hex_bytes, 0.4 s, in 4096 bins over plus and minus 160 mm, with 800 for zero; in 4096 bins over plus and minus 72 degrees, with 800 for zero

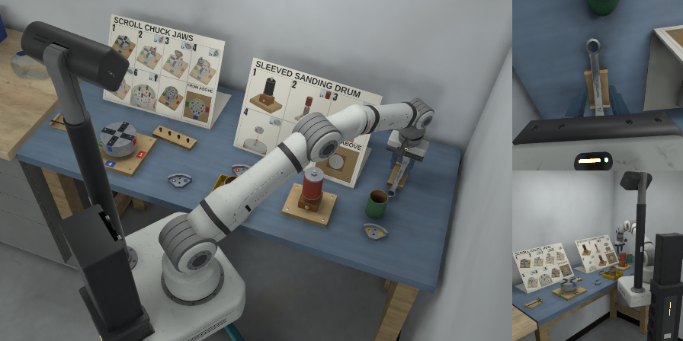R 463 1275 1144, 0 100 0, -89 0 45, 39. Base. Camera 2203, 1 75 66, 100 -1 0

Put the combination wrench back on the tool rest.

9768DD46A800800800486800800800
